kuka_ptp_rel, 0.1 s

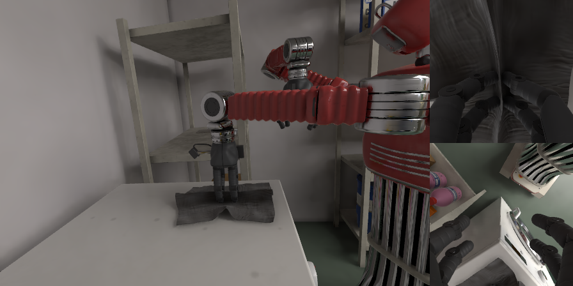R joints 140 45 -100 127 -56 90 136, 361 -158 1007, 0 -1 -100, -54 84 -1, 76, tips 18 -46 146, 18 46 147, -18 46 147, -18 -46 147. L joints 104 -3 -90 44 -87 93 -65, 658 -23 867, 0 0 -100, -37 -93 0, 1, tips 18 6 147, 18 -11 148, -18 -7 148, -18 9 148. Torso joints 295. Camera 790 500 1130, -20 -96 -21, -97 22 -9

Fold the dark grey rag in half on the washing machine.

R: GRIP(75.9)
L: PTP_REL {A1 0.06, A2 -0.08, A3 0.02, A4 -0.12, A5 0.02, A6 0.05, A7 -0.04}
L: GRIP(0.0)
L: SET_thumb({thumb_x 0.0, thumb_y -16.3, thumb_z -14.1})
L: SET_index({index_x 0.0, index_y 21.2, index_z -21.1})
L: SET_middle({middle_x 0.0, middle_y 21.9, middle_z -22.7})
L: SET_ring({ring_x 0.0, ring_y -22.3, ring_z -21.2})
